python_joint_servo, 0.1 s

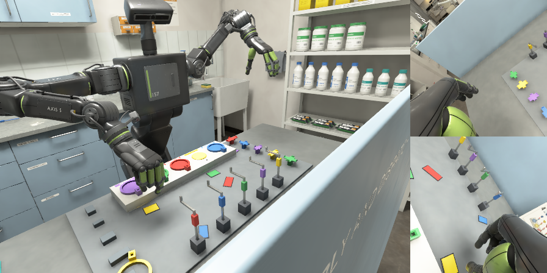R joints 97 73 -104 109 76 -45 11, 495 -315 85, 6 -8 -99, 87 49 1, 13, tips 15 27 124, 15 66 125, 6 43 74, -10 40 66, -21 39 59. L joints -7 129 28 123 103 -58 53, 414 257 300, 0 0 -100, -100 0 0, 96, tips 15 12 123, 21 -106 124, 4 -106 125, -13 -107 122, -28 -104 102. Torso joints 435. Base. Camera 961 -512 423, -70 59 -39, 66 75 -6
right.servo_j([1.689, 1.272, -1.822, 1.906, 1.332, -0.791, 0.196])
right.gripper.move(0.013)
right.move_thumb(0.015, 0.027, 0.124)
right.move_index(0.015, 0.066, 0.125)
right.move_middle(0.006, 0.043, 0.074)
right.move_ring(-0.010, 0.040, 0.066)
right.move_little(-0.021, 0.039, 0.059)
left.servo_j([-0.123, 2.254, 0.495, 2.139, 1.806, -1.004, 0.919])
left.gripper.move(0.096)
left.move_thumb(0.015, 0.012, 0.123)
left.move_index(0.021, -0.106, 0.124)
left.move_middle(0.004, -0.106, 0.125)
left.move_ring(-0.013, -0.107, 0.122)
left.move_little(-0.028, -0.104, 0.102)
torso.move(0.435)
base.move(0.000, 0.000, 0.000)

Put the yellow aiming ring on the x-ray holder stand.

right.servo_j([1.668, 1.241, -1.813, 1.682, 1.670, -0.744, -0.394])
right.move_index(0.015, 0.067, 0.125)
right.move_middle(0.006, 0.043, 0.075)
right.move_little(-0.021, 0.039, 0.060)
